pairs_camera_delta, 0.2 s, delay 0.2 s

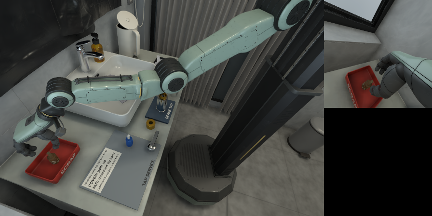R -428 144 583, -12 68 73, -94 15 -30, 51, tips 19 21 148, 31 91 150, 8 92 150, -14 49 79. Base. Camera 684, 10 -67 -74

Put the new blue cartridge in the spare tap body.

position x=+5 y=-30 z=-32 grip=+1 thumb thumb_x=+0 thumb_y=+0 thumb_z=+0 index index_x=+0 index_y=+0 index_z=+0 middle middle_x=+0 middle_y=+0 middle_z=+0 ring ring_x=+0 ring_y=+0 ring_z=+0 | base forward=+0 left=+0 turn_left=+0.0
